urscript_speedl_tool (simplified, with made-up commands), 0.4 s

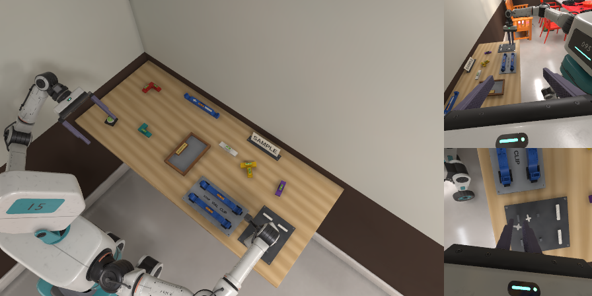R 110 1374 324, -12 98 18, 83 0 56, 23. L -491 1076 680, 70 51 -50, -57 -2 -82, 128. Base. Camera 1439, -1 88 48, 100 2 0

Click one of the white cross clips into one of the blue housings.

right: speedl(in_tool([0.097, -0.036, 0.021, -0.15, 0.01, 0.69]), a=5)
right: rq_move(216)
left: speedl(in_tool([0.000, 0.000, 0.000, 0.00, 0.00, 0.00]), a=5)
left: rq_move(0)
set_base([0.000, 0.000, 0.000])
